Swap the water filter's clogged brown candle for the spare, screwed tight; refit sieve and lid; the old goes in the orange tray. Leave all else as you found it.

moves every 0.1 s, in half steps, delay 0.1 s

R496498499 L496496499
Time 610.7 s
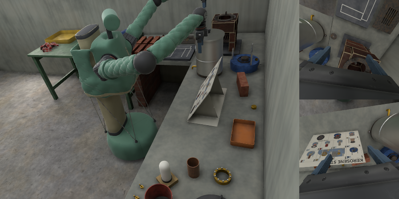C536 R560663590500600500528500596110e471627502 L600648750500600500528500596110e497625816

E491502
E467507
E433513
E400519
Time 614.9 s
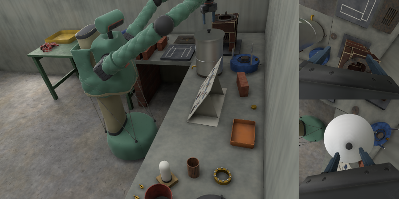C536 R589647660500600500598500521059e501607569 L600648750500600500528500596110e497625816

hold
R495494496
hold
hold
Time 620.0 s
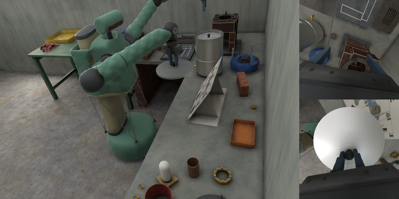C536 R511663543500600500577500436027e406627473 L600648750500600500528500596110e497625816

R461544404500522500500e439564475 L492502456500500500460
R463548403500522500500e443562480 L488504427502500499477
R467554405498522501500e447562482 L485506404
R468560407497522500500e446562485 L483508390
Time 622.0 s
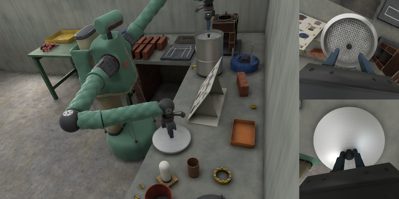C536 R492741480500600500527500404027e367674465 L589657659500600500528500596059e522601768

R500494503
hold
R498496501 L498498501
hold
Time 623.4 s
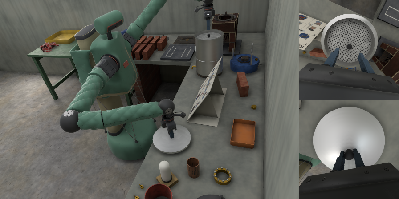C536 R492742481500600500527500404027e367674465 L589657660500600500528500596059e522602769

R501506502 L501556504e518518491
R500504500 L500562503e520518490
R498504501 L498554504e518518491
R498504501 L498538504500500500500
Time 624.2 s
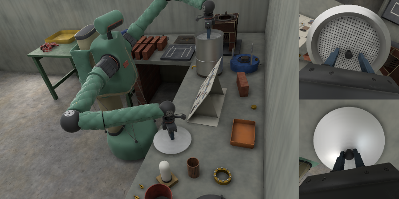C536 R493745481500600500527500404027e368674464 L589674660500600500528500596059e525607770

L500498503500500500460
L500498503500500500460
R498496501500500500500 L500498503500500500466
hold
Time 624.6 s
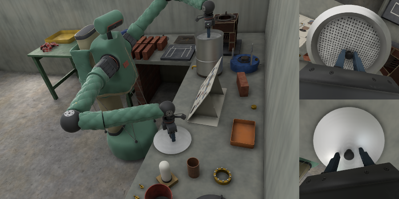C536 R493746481500600500527500404060e368674465 L589674660500600501528499596021e525607770

L497496502
hold
hold
R497474502500500500506 L500474503
R498450504 L499452506
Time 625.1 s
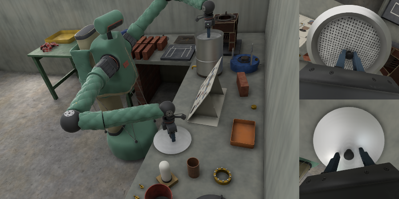C536 R493745481500600500527500404060e367674465 L589674660500600501528499596021e525606770

R505426514500504500500 L496434515e491482494
R512412526500508500500 L498428534e485484506
R525410546500512500500 L502436566e478496531
R533418565500518500500 L503454595e474510552
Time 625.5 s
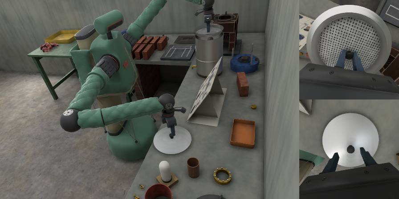C536 R494732483500600500524500403066e369672464 L589662663500600501528499596021e522603772

R544422579500524500500 L502466610e471518564
R545428584500528500500 L500474614e471522564
R545434584500530500500 L500478614e469526566
R545438584500530500500 L502484616e469530563
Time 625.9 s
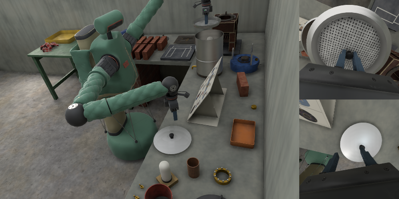C536 R503714501500600500505500400066e384661464 L590654688500600500529500596021e512608791

R547440587500530500500 L502488616e471534562
R548442591500530500500 L503490618e470538560
R549444593500530500500 L501492619e469540558
R548446591500530500500 L502494616e469540553
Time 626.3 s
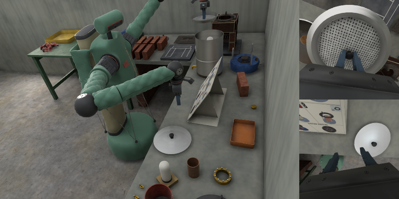C536 R512704516500600499485499401066e397651465 L590652709500600500529500596021e506614802

R551446595502532499500 L501492609e473538548
R549448593502532499500 L499494596e477532537
R551450592500530500500 L500494570
R550454590500528500500e594442542 L499496546
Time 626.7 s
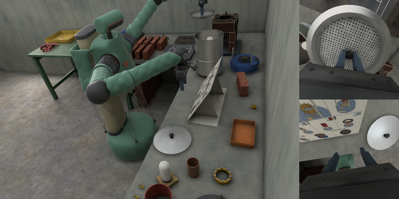C536 R524692538500600499461500408066e419636473 L591652733500600500528500596021e497624815

R550456590502530499500e593442548 L498496521
R548456591502530499500e591444552
R548458591502530499500e589448556
R549458593500530500500 L496494498
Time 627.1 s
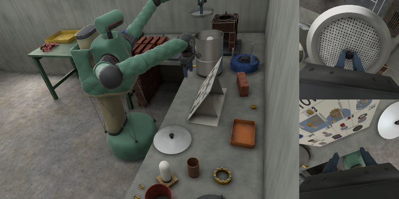C536 R534684556500600500444500417066e432626480 L591652738500600500528500596021e496625817

R549460593500530500500
R552460593502530499500
R552462593502530499500e581456575
R551464595500530497500e581454582
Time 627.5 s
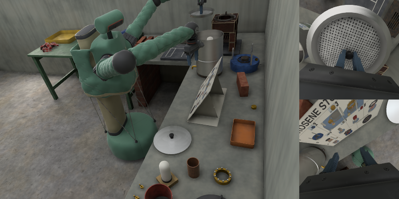C536 R547675578500600500425500434066e453613498 L591652738500600500528500596021e496625817

R549466593499530498500e578462581
R551466595502530499500e578468584
R552468596502530499500e578470591
R553470598502530499500e576474595
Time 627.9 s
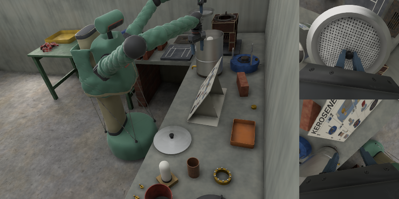C536 R557669596500600499414500449066e463606510 L591652738500600500528500596021e496625817

R551474595500530500500e572480596
R551476595500530500500e569484599
R552478596500530497500e568486601
R554480599500530497500e567492607
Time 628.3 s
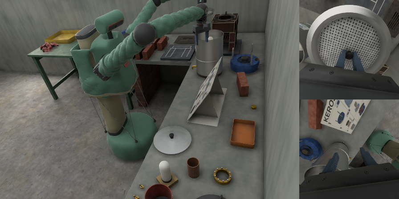C536 R568664617499600499405499470066e476600529 L591652738500600500528500596021e496625817

R553484598502530499500e564498609
R553490598502528499500
R551494592500526500500
R545500587500522500500
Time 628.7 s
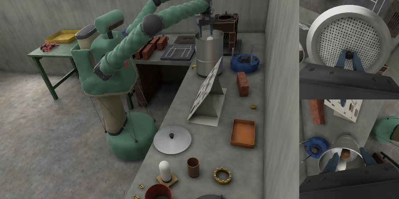C536 R582661641500600500400500493066e490597556 L591652738500600500528500596021e496625817

R533504565500514497500
R523504545500508497500
R511502522
R503500508
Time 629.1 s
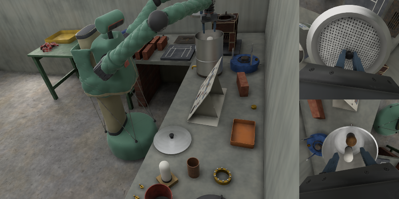C536 R588662653500600499400500503066e494598566 L591652738500600500528500596021e496625816

hold
hold
hold
hold
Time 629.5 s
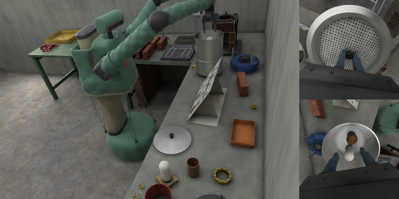C536 R589663654500600500400500503066e495599567 L591652738500600500528500596021e496625816

hold
R495498496 L496494495
L495494494
R495496496
hold
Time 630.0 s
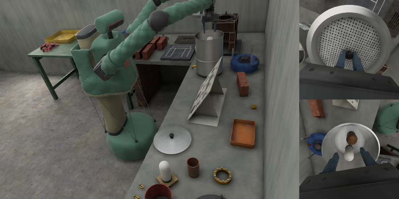C536 R589663654500600500400500503066e495599567 L591652737500600500528500596021e496625816

hold
R489512488
R480530480
R476558475
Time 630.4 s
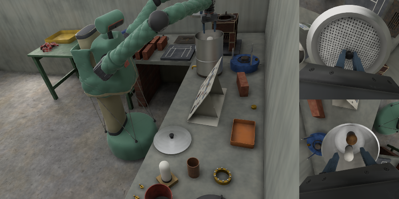C536 R588665653500600499400500503066e494599564 L591652737500600500528500596021e496625816

R480578480
R489584488
R495576496
R497556500
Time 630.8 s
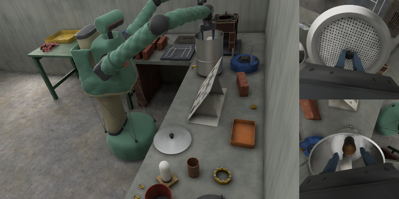C536 R585679649500600500400500503066e496603560 L591652737500600501528500596021e496625816

R496540498
R496520498
R498506497
hold
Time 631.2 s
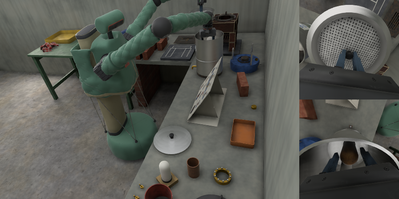C536 R585689650500600500400500503066e498606559 L591652737500600500528500596021e496625816

hold
R497496500500500500460
R497496500500500500460
R497498500500500500460
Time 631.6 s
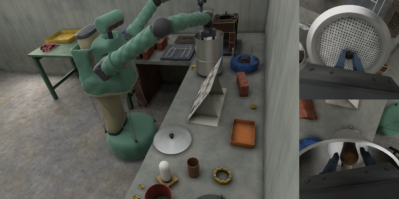C536 R585689649500600499400500503064e498607560 L591652737500600500528500596021e496625816

R496498498500500500460
R496498498502500499460
R496498498502500499490
R496498498500500500490
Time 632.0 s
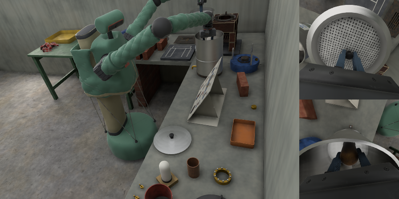C536 R585689649500600500400500503046e498607559 L591652737500600500528500596021e496625816

R497498500500500500490
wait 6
R496498498500456500500
R496498498500412500500
R496496498500390500500e528552487
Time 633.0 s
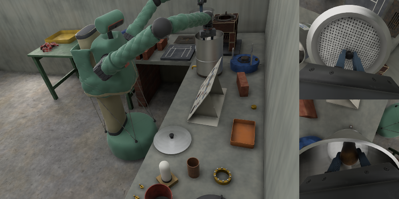C536 R585689649500600500402500483046e499610557 L591652737500600500528500596021e496625816

R496496498500388500500
R496496498501388502500
R496496498501388502500
R496496498501390502500e524550495
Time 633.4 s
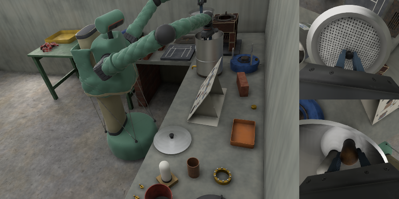C536 R585689650501600499436500423046e502616554 L591652737500600500528500596021e496625816

R496496498500390503500
R495498496498388501500
R495498496498390501500
R495498496498390501500
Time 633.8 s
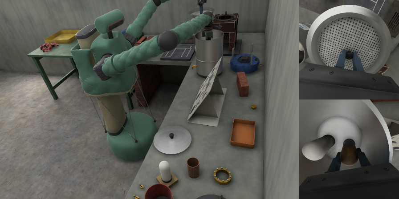C536 R585689650501600500521500402046e505627550 L591652737500600500528500596021e496625816

R495496496498390501500e519542506
R496498495498390501500
R496498495498388501500
R495498494497388500500
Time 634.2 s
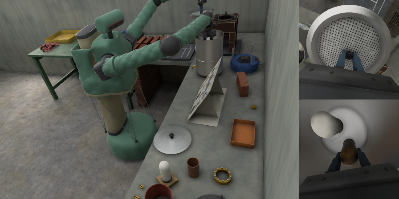C536 R585689650501600501579500439046e507632549 L591652737500600500528500596021e496625816

R495498494497388500500e514532509
R496498495497388500500e513528510
R498496494497390500500
R498496494499390498500
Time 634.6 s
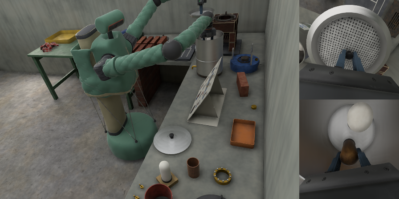C536 R585689650500600500597500525046e509639548 L591652737500600500528500596021e496625816

R498498494499388498500
R498498494499388498500
R498498494499388498500
R499498496499390498500e511522512
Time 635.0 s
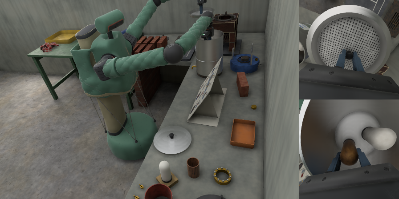C536 R584689650500600500557500582046e510643547 L591652737500600500528500596021e496625816

R499498496499386498500
R499498496500388500500
R499498496500394500500
R499498496500432500500
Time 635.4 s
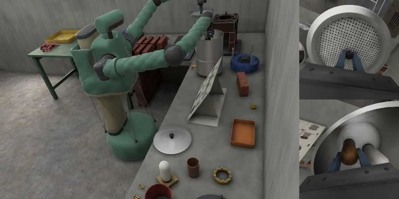C536 R584689650500600500481500598046e511647547 L591652737500600500528500596021e496625816

R499498496500474500500
hold
hold
R497498500500500500500
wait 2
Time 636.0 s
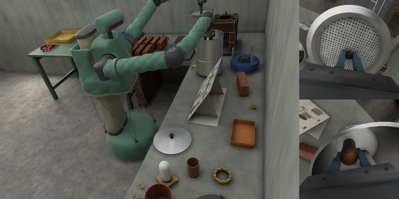C536 R584689650500600500453500588046e511649547 L591652737500600500528500596021e496625816

hold
R497496500
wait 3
R497496500500500500513
hold
hold
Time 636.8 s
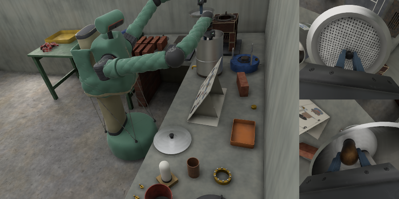C536 R584689650500600500453500588050e511649547 L591652737500600500528500596021e496625816

hold
hold
R498498497500528500500
R498498497500570500500
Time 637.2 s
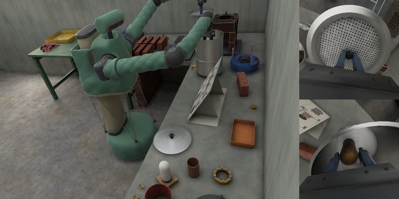C536 R584689650500600500454500589059e511649547 L591652737500600500528500596021e496625816

R498498497499602498500
R499496498500612497500
R499496498502614499500e501486512
R499498498502614499500
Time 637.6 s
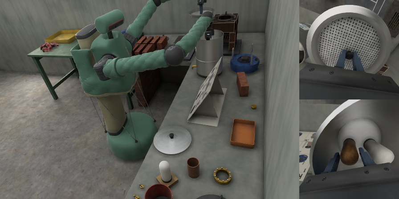C536 R585689650500600500534500594059e510645547 L591652737500600500528500596021e496625816

R496496498500616500500
R497498500500616500500
R497496500502614499500e501480514
R496498498502614499500
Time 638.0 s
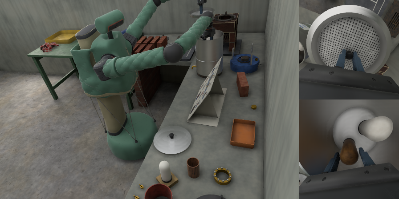C536 R585689650500600500593500538059e509640548 L591652737500600500528500596021e496625816

R496494498502618499500
R498498497500616500500
R499496498500614500500
R497498500500614500500e499476518
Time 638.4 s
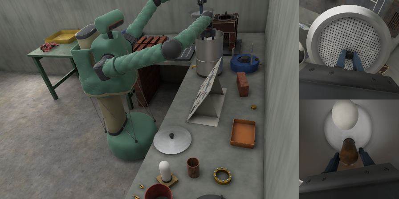C536 R585689649500600500594500465059e508636548 L591652737500600500528500596021e496625816

R497496500502614499500
R497496500502616499500
R496498498500614500500
R499496498500616500500
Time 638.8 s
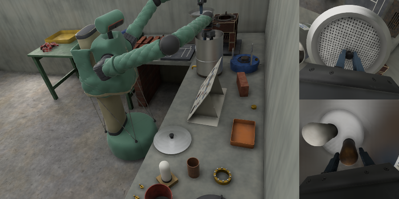C536 R585689650500600500538500407059e506629549 L591652737500600500528500596021e496625816

R499496498500616500500e498472524
R497496500500616500500
R494496499500614500500
R496498498500616500500
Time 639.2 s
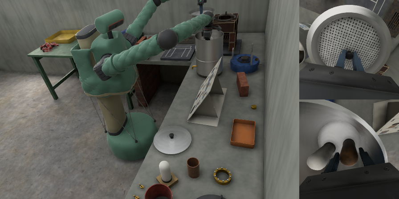C536 R585689650500600500447500415059e503620552 L591652737500600500528500596021e496625816

R498498497499616498500e496468531
R497496500499614498500
R497494500500590500500
R497496500502546499500
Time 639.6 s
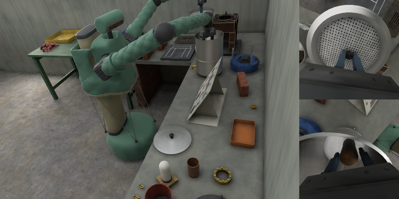C536 R585689650500600499404500471059e501613556 L591652737500600500528500596021e496625816

hold
hold
R498496497500500500460
R496496498500500500460
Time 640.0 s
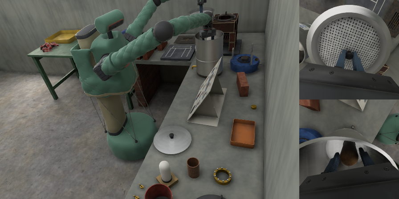C536 R585689649501600500402501482059e500611557 L591652737500600500528500596021e496625816

R497496500500500500460
R497498500500500500460
R497498500500500500490
R497498500500498500490
R497498500500474500490
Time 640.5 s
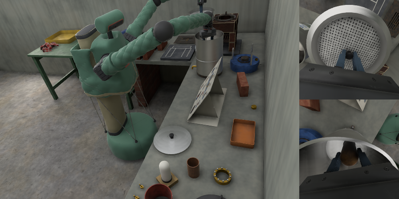C536 R585689649501600500402500483049e500611557 L591652737500600500528500596021e496625816

R497498500500430500500
R497498500500398500500
R496498498498386501500e524550495
R494498499498384501500
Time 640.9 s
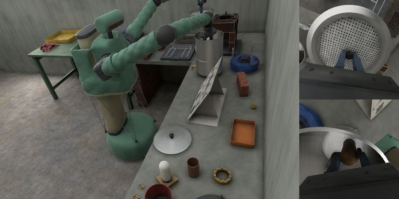C536 R585689649501600500431500428049e502618553 L591652737500600500528500596021e496625816

R494498499498382501500
R494498499498384501500
R493498498498384501500
R493498498498386501500e520544503
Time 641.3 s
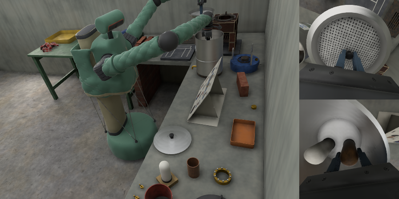C536 R585689650501600500508500400049e505626550 L591652737500600500528500596021e496625816

R495498496498384501500
R495498496498382501500
R495498496498382501500
R494498495498384501500e518538507
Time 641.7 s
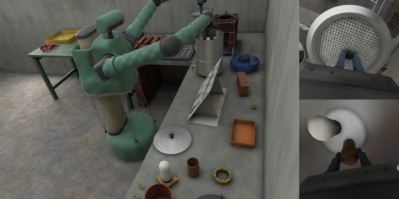C536 R585689650500600501580500439049e507634548 L591652737500600500528500596021e496625816

R495498494497384500500e516534508
R495498494497386500500e516536508
R495498494497386500500e514534509
R498498494499382498500e514534509
